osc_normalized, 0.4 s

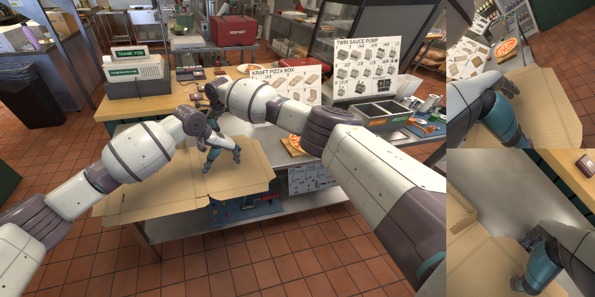R 863 -122 37, -50 -14 -86, 83 22 -52, 53, tips 21 21 153, 30 95 155, 6 94 154. L 681 -112 64, -3 7 -100, -27 96 7, 119, tips 21 14 152, 30 -130 153, 6 -131 154. Base. Head -11 42. Camera 186 -17 612, 72 -15 -67, -20 -98 0

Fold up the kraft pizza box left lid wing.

[0.000, 0.000, 0.000, 0.000, 0.000, 0.000, 0.12, 0.000, 0.000, 0.000, 0.000, 0.000, 0.000, 0.000, 0.000, 0.000, 0.147, -0.017, -0.282, -0.081, -0.030, -0.016, -1.00, 0.000, 0.000, 0.000, 0.000, 0.000, 0.000, 0.000, 0.000, 0.000, 0.000, 0.000, 0.000, 0.000, 0.000]
